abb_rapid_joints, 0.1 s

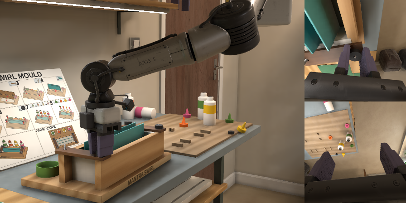R joints 32 131 -38 130 118 -70 40, 250 -500 516, 0 0 -100, -49 -87 0, 94. L joints 28 60 -43 72 67 -72 -133, 464 558 120, -1 0 -100, -70 72 1, 23. Torso joints 739. Base. Camera 307 1485 388, 4 -99 -16, -100 -4 0
T_ROB_R: MoveAbsJ [31.6,131.1,-38.0,129.8,118.0,-69.9,39.8], vmax, fine, tool0;
T_ROB_R: g_MoveTo 94.0;
T_ROB_L: MoveAbsJ [28.2,59.7,-43.2,71.6,67.3,-72.5,-132.6], vmax, fine, tool0;
T_ROB_L: g_MoveTo 22.9;
Set_torso [739.2];
Set_base [0.0,0.0,0.0];

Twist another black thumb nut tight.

T_ROB_L: MoveAbsJ [28.9,60.2,-44.6,71.9,67.9,-72.0,-147.1], vmax, fine, tool0;
T_ROB_L: g_MoveTo 37.9;
Set_base [-0.1,-0.2,0.0];
